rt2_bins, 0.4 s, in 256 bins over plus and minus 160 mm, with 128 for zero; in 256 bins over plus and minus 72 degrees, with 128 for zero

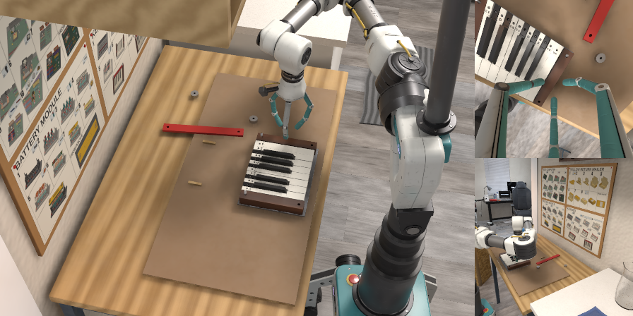R 327 -254 95, 1 1 -100, -20 -98 -2, 44, tips 0 -30 200, 24 15 199, -24 14 199. Base. Camera 419 1043 1513, 3 -64 -77, -100 -3 -1

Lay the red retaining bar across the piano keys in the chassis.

0 128 128 134 128 128 128 188 128 128 128 129 128 128 127 128 128 128 128 128
